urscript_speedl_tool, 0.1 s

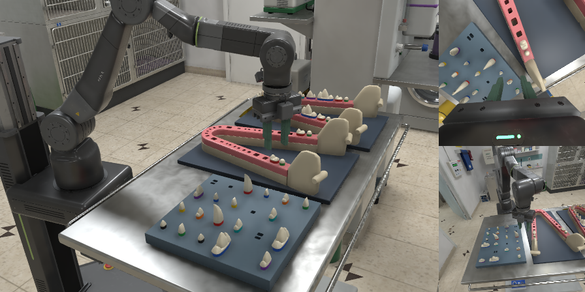R 119 471 939, 0 100 0, 90 0 44, 37. Base. Camera 1494, -2 45 89, 100 5 0

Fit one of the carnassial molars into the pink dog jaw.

speedl(in_tool([-0.233, -0.093, 0.054, 0.00, 0.01, 1.11]), a=5)
rq_move(168)
set_base([0.000, 0.000, 0.00])
